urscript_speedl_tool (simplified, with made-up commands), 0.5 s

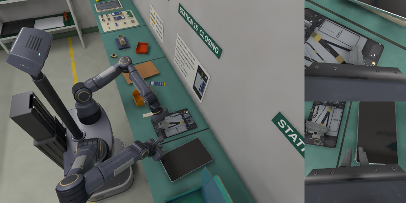R 53 988 419, 52 78 35, 55 0 -83, 18. L 84 1071 601, 44 77 -47, -73 0 -68, 0. Base. Camera 1897, 0 80 61, 100 1 0

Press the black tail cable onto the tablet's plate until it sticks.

right: speedl(in_tool([0.000, 0.000, 0.000, 0.00, 0.00, 0.00]), a=5)
right: rq_move(213)
left: speedl(in_tool([-0.007, -0.025, 0.018, 0.03, -0.06, -0.04]), a=5)
left: rq_move(255)
set_base([0.000, 0.000, 0.000])
